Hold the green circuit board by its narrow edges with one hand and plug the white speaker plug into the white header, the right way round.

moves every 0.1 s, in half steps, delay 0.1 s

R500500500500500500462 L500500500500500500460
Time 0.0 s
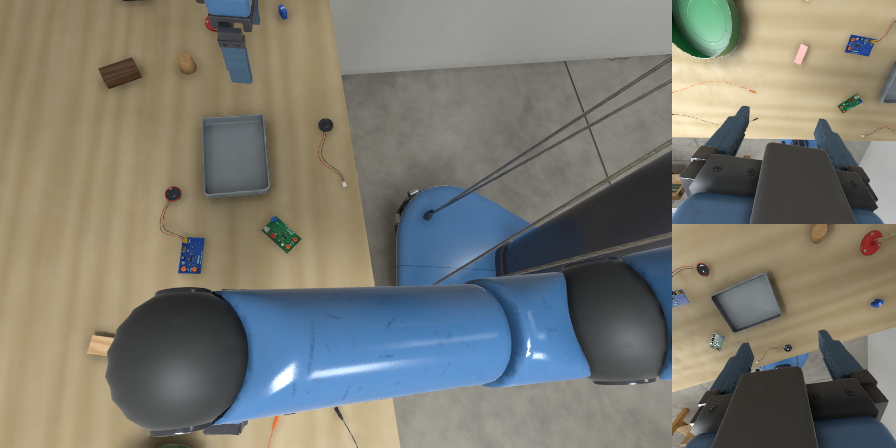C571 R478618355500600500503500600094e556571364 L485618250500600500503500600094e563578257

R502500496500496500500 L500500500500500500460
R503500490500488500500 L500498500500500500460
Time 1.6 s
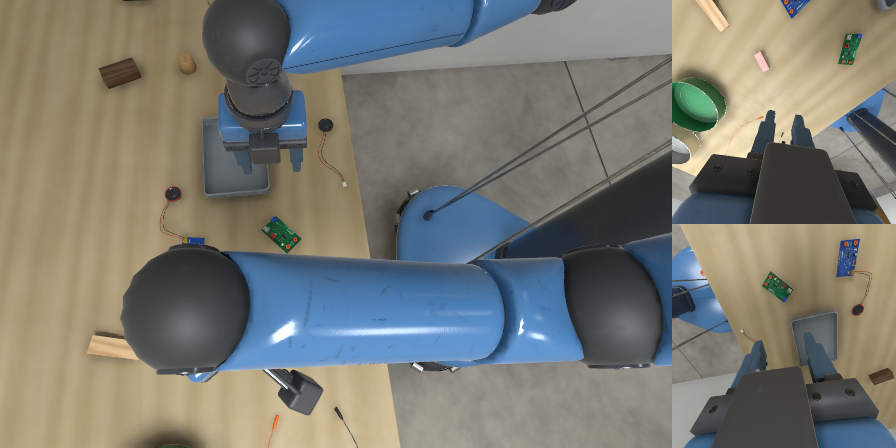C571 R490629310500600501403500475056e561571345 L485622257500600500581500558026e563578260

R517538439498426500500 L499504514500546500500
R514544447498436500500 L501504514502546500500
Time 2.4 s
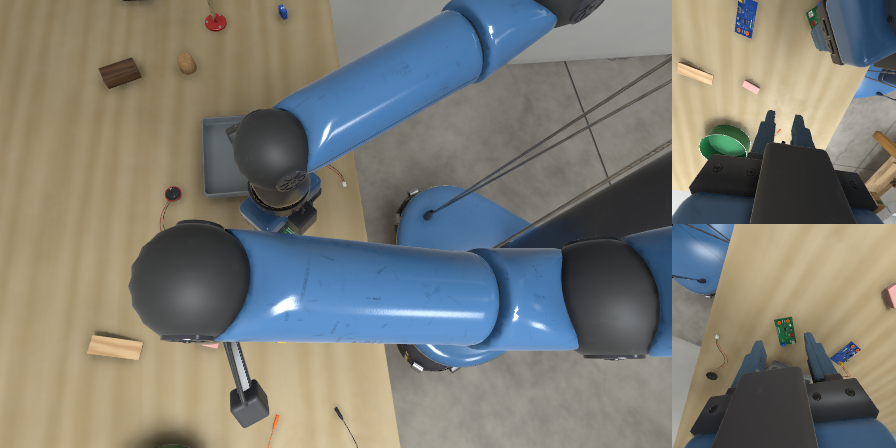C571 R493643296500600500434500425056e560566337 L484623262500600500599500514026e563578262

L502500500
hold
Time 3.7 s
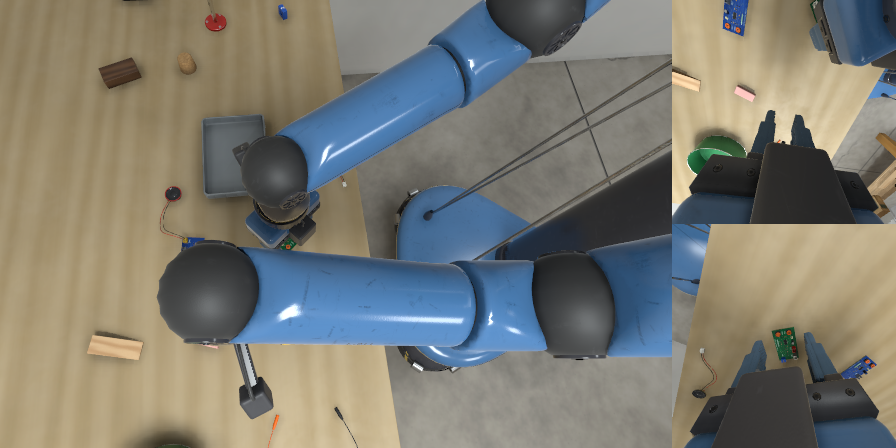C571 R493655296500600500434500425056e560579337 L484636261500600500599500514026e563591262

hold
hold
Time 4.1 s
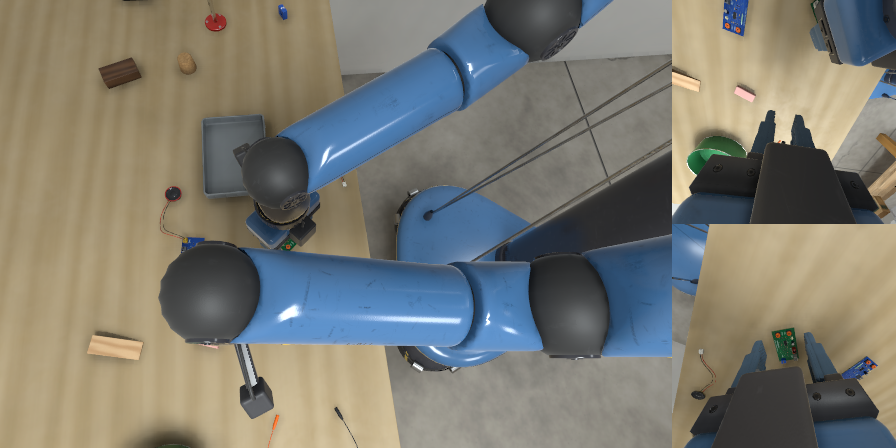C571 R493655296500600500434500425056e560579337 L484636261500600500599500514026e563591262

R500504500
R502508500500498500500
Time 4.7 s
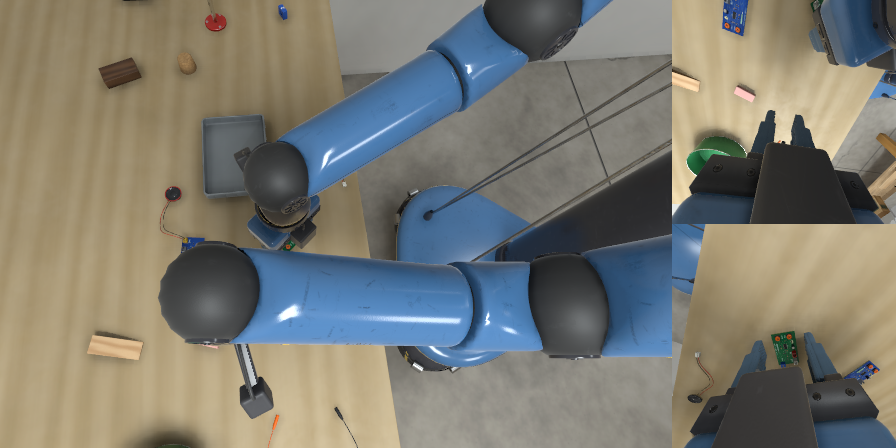C571 R494658296500600500434500425056e559578337 L484636261500600500599500514026e563591262

R500510500
R502510500
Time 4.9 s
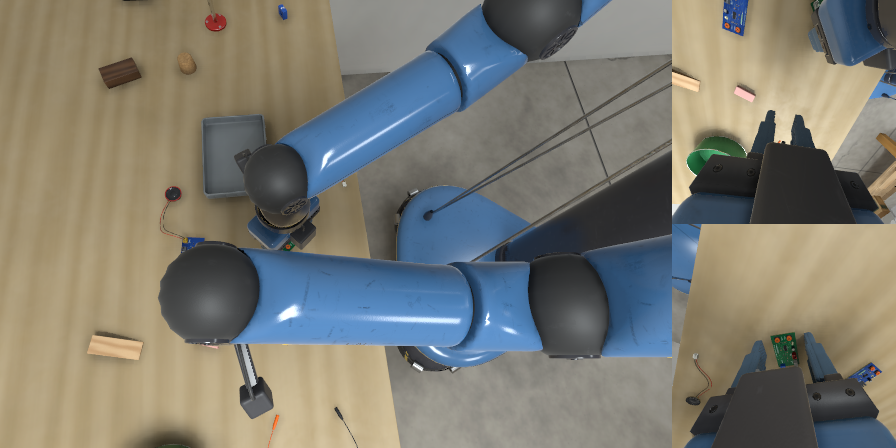C571 R493659296500600500434500425056e559578336 L484636261500600500599500514026e563591262

R502510500
R500508500
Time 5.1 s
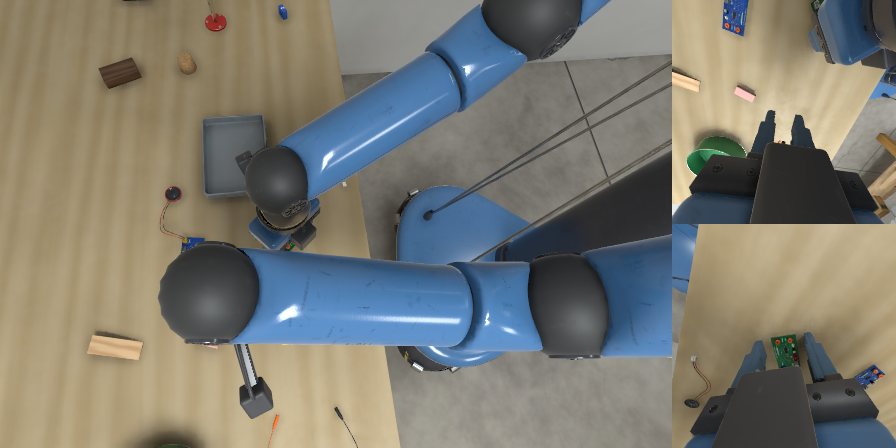C571 R494660296500600500434500425056e558577336 L484636261500600500599500514026e563591262

R500504500
hold
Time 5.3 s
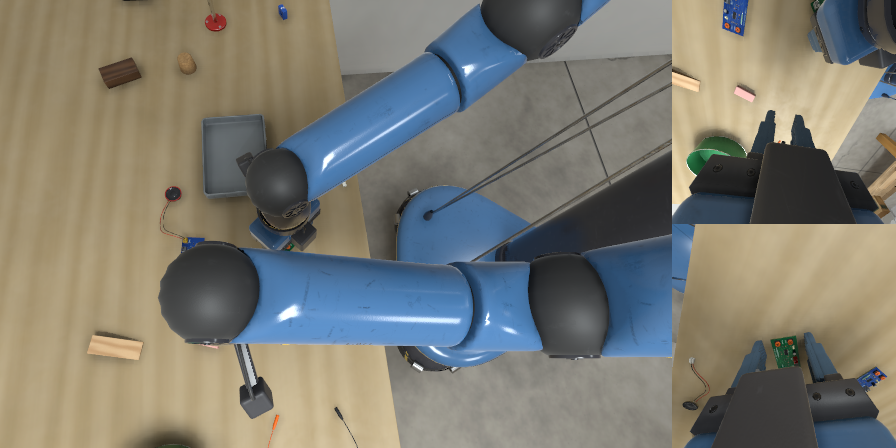C571 R494661296500600500434500425056e558577336 L484636261500600500599500514026e563591262

hold
R500500500500498500460
R500500500502498500460
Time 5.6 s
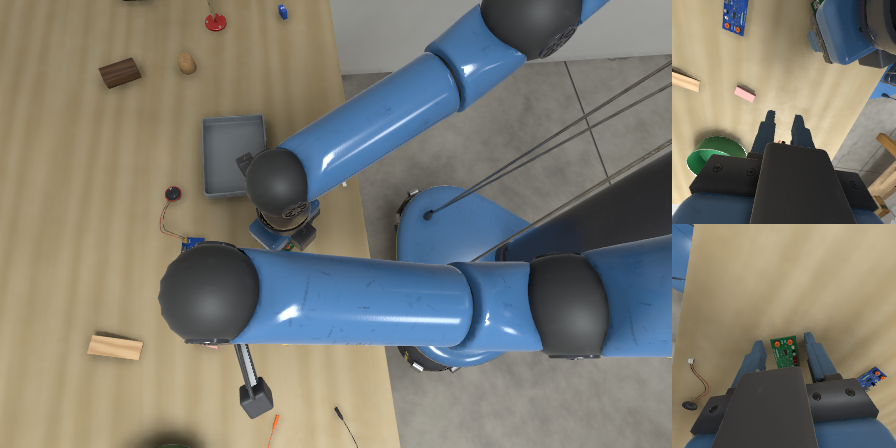C571 R494661296500600500435500424056e558577336 L484636261500600500599500514026e563591262

R500498500500500500460
hold
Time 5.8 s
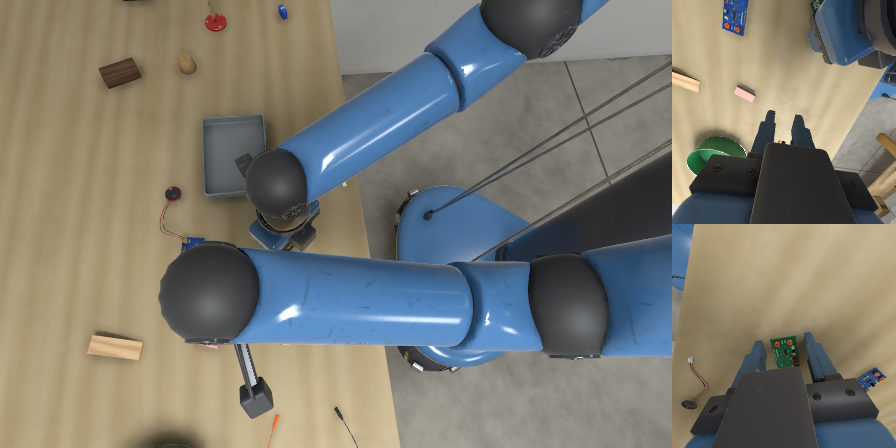C571 R493661296500600500435500424046e558577336 L484636261500600500599500514026e563591262

R502500500500500500460
R500500500500500500490
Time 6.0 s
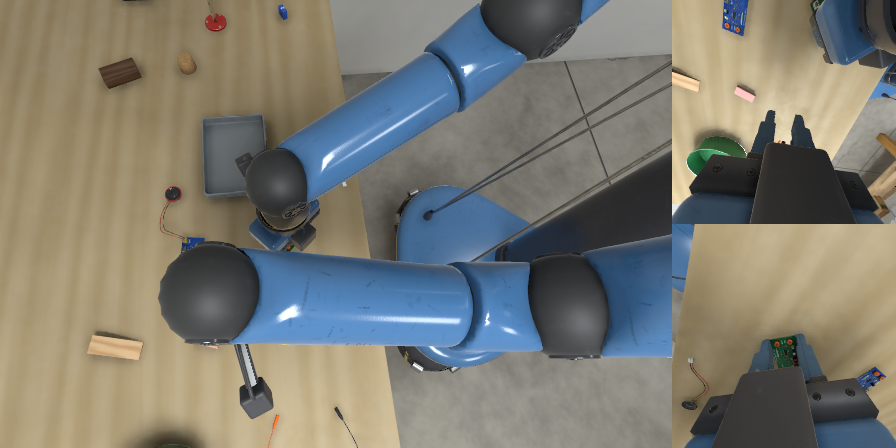C571 R494661296500600500435500424034e558577336 L484636261500600500599500514026e563591262

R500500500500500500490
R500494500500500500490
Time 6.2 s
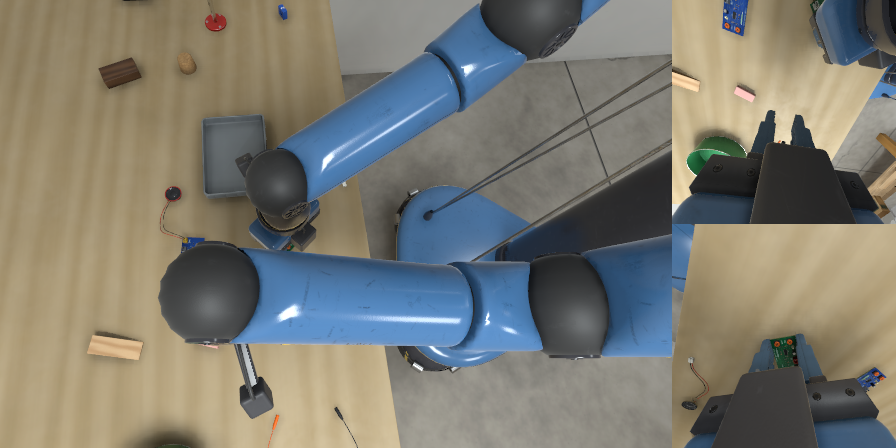C571 R493661296500600500435500424034e558577336 L484636262500600500599500514026e563591262

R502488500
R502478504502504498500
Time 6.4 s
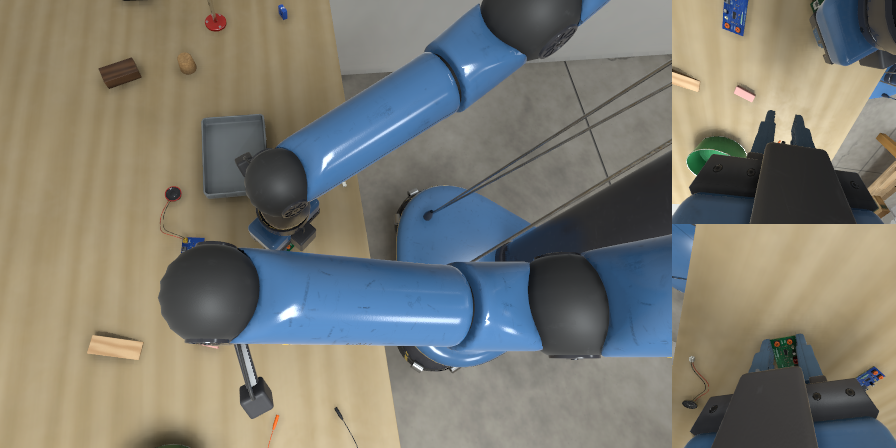C571 R494660296500600500435500424034e558577336 L484636261500600500599500514026e563591262

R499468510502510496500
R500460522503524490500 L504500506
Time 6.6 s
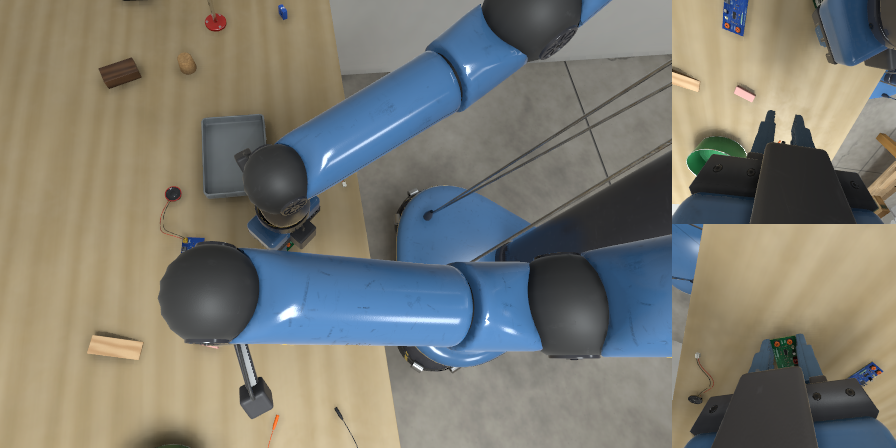C571 R493656297501600501432502427035e559578337 L484636261500600500599500514026e563591262

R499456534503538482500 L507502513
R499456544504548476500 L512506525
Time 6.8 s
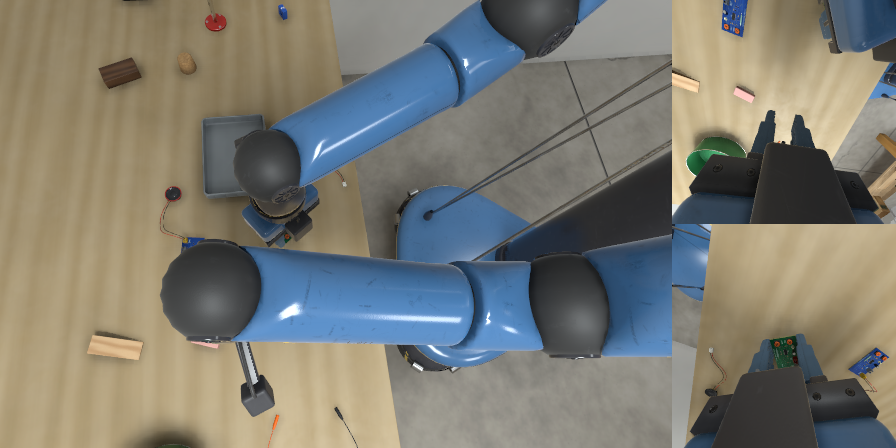C571 R493651300508600501422507437035e557577338 L485636263500600500599500514026e564591262

R498458548502556472500 L517510535
R496464550498560470500 L523512544500498500500
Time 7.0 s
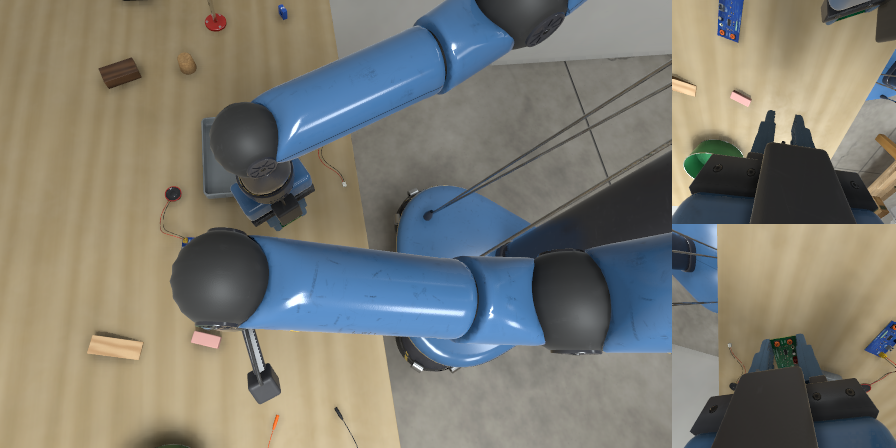C571 R493647306518598499412516455034e553575341 L487637267500600500599500514026e565592264

R494470548496560470500 L526514552
R491474545492560469500 L526514554500498500500
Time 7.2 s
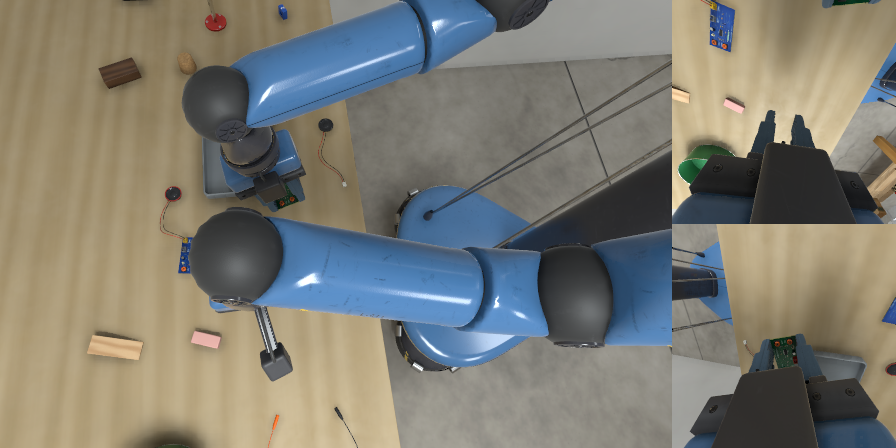C571 R493643311529595492406526477034e549572345 L490639272500600500599500515026e568593266

R487478541490562471500 L526512552
R483482537486562475500 L526514552500498500500
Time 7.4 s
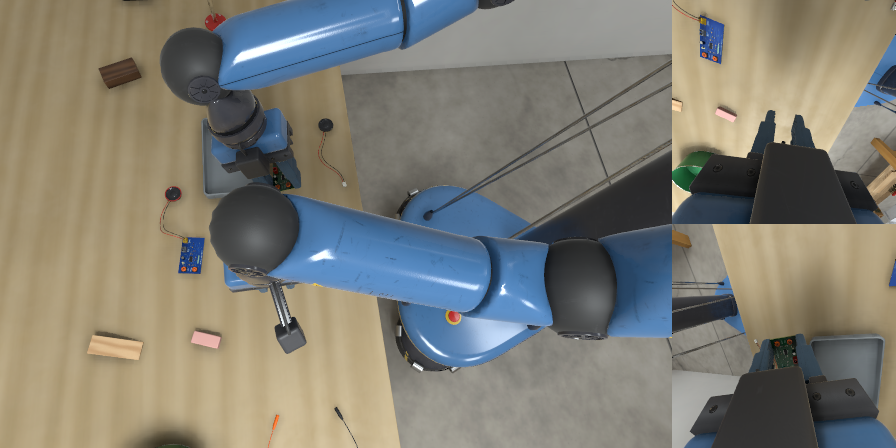C571 R491641316536591481407537498034e544569349 L493640278500600500599500516026e571595267

R479486535484560477500 L526514554
R476490532480560478500 L528514554500498500500
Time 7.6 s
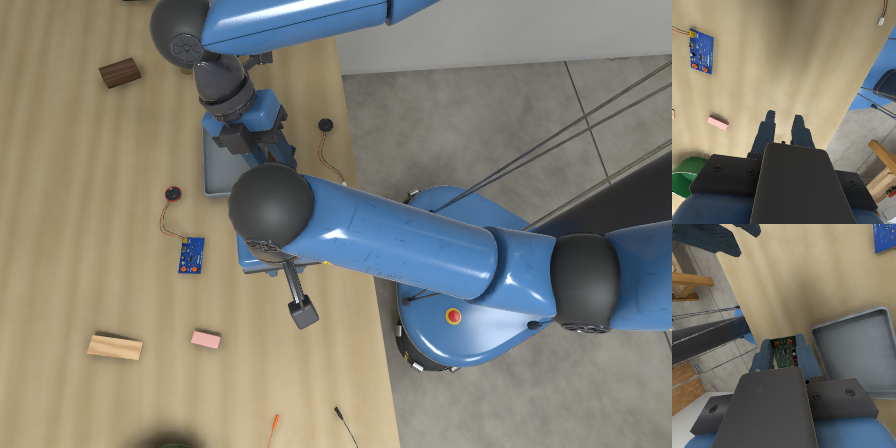C571 R489639320538586467413545517034e542568355 L495642284500600500599500517026e573595269

R472496528477560480500 L528514552
R472502524479554484500 L526514554500498500500
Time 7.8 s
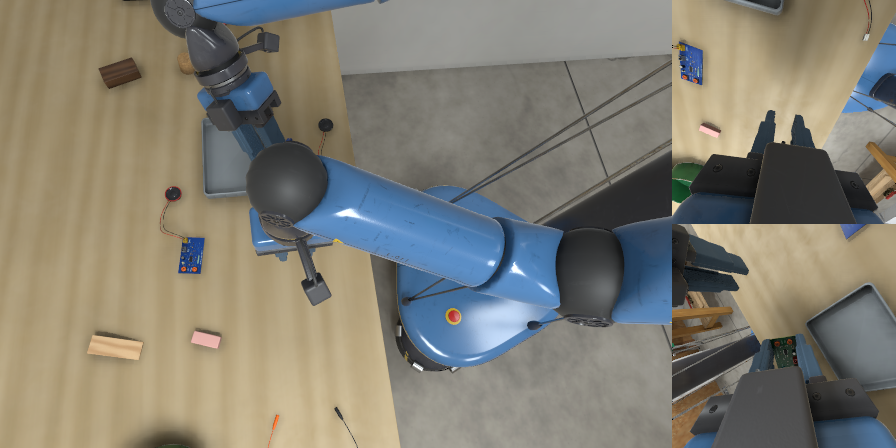C571 R486639323535580451422554532034e541567361 L499644290500600499598500517026e575596271

R474504520481546489500 L526514554
R483506513484534493500 L526514552502498500500
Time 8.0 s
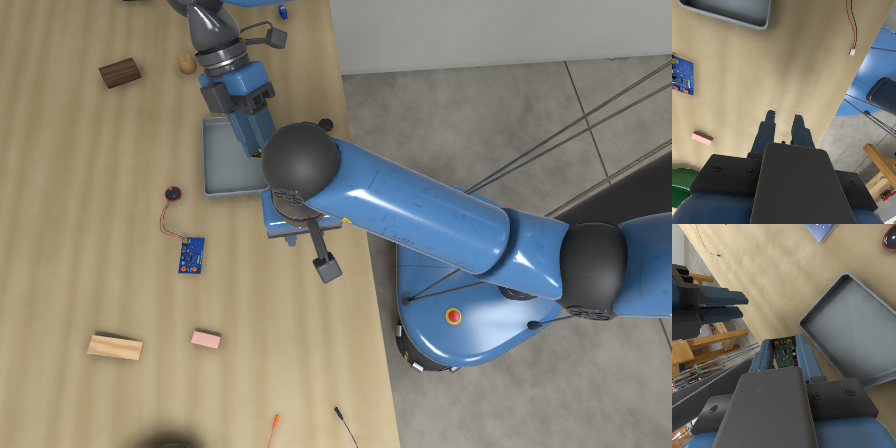C571 R483639325529574439432561541034e541568365 L501645297500600499598500518026e577597272

R489504507490522495500 L526514552
R494500504 L528514552500498500500
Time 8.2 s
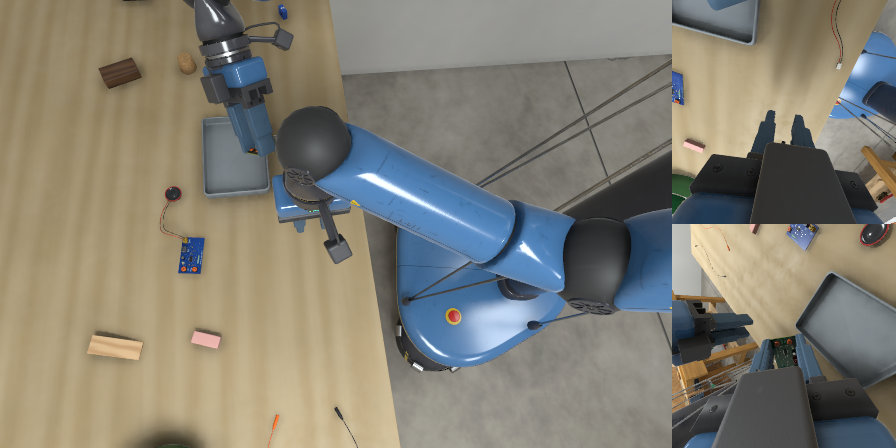C571 R481640326525571434437564545034e541569367 L504647303500600500598500519026e578597274

R498500502500502500500 L528514552500498500500
L526514552
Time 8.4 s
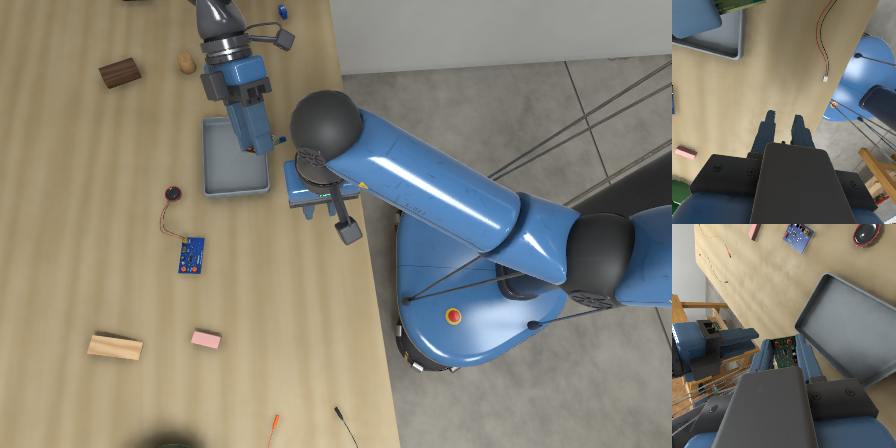C571 R481640326524570433438564545034e541569368 L507649308500600499598500520026e580597275

L526514552500498500500
L526514554
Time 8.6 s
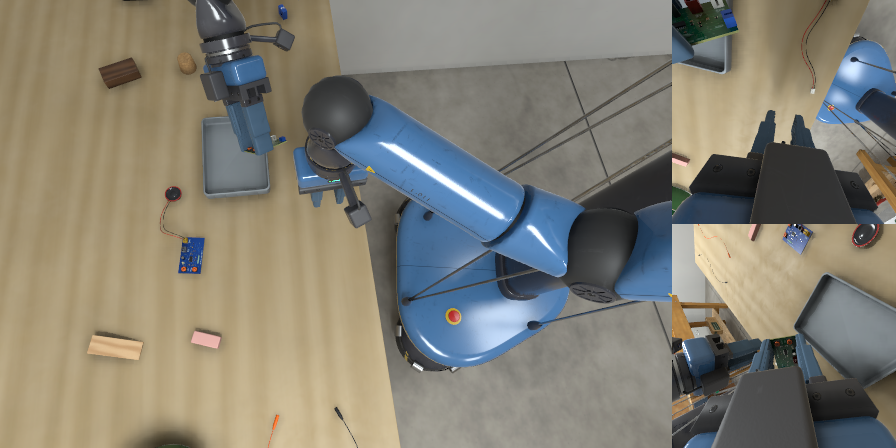C571 R481640326524571433438564545034e541569368 L510650314500600499598500520026e581597277

L524514552502498500500
L523514544
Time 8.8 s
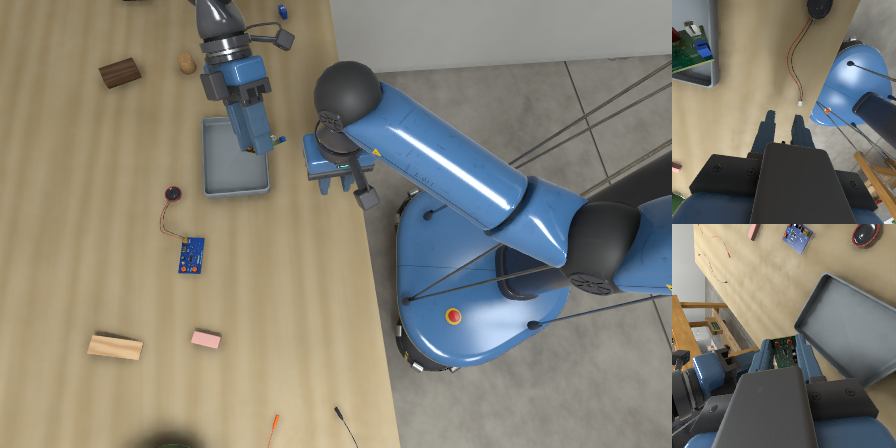C571 R481640326524571433438564545034e541569368 L513652320500600500598500521026e581597279

L517516535
L510518523
